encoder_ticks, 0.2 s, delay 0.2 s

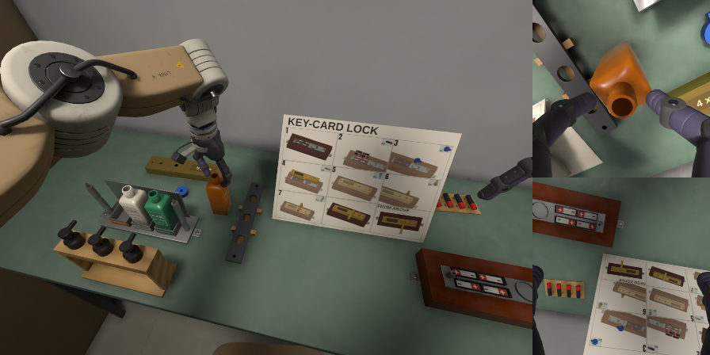R joints -18 138 37 119 -72 43 60, 310 -358 374, 0 0 -100, 0 100 0, 126, tips 0 -74 146, 0 74 147. L joints 96 -6 -129 37 -68 34 12, 511 158 147, -1 0 -100, 59 81 0, 41, tips 0 29 146, 0 -29 146. Torso joints 616. Base. Head 3 49. Camera 95 2 633, 66 3 -75, 5 -100 0
1842,3616,2468,3401,1229,2533,2727,126,0,-74,146,0,74,147,3135,1976,579,2470,1271,2439,2189,41,0,29,146,0,-29,146,616,0,0,2048,2081,2603

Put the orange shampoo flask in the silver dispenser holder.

1841,3616,2468,3401,1229,2533,2727,126,0,-74,146,0,74,147,3133,1979,585,2475,1273,2430,2191,35,0,24,146,0,-24,146,616,0,0,2048,2081,2603
